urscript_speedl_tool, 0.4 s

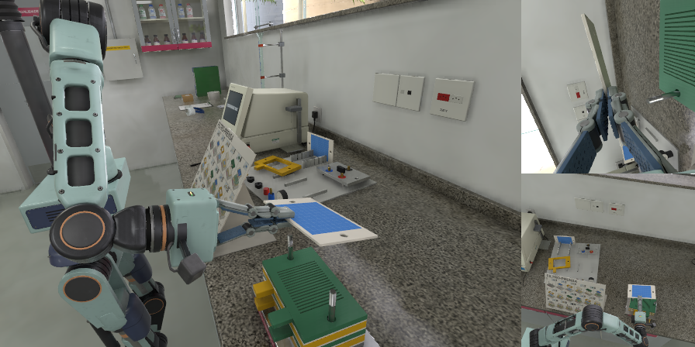R 17 264 408, 88 23 41, -17 97 -18, 2. Base. Camera 498, -3 41 91, 100 7 0

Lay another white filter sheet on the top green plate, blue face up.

speedl(in_tool([0.049, 0.134, -0.046, 0.30, 0.20, 0.27]), a=5)
rq_move(255)
set_base([0.000, 0.000, 0.000])
